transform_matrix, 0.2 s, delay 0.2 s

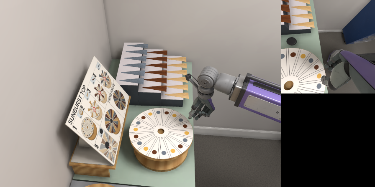R 536 -170 211, 45 38 -81, -59 -55 -59, 24, tips 15 28 122, 24 67 123, 6 67 123, -9 32 78, -19 32 71. Base. Camera 633 624 1109, 12 -71 -69, -99 -13 -4
matrix: 0.668 -0.593 0.449 0.536 -0.744 -0.549 0.381 -0.170 0.020 -0.589 -0.808 0.211; gripper: 0.024; thumb: 0.015 0.028 0.122; index: 0.024 0.067 0.123; middle: 0.006 0.067 0.123; ring: -0.009 0.032 0.078; little: -0.019 0.032 0.071
base: 0.000 0.000 0.000

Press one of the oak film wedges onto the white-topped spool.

matrix: 0.316 -0.701 0.640 0.520 -0.948 -0.258 0.186 -0.282 0.034 -0.665 -0.746 0.161; gripper: 0.023; index: 0.023 0.066 0.123; little: -0.018 0.032 0.071
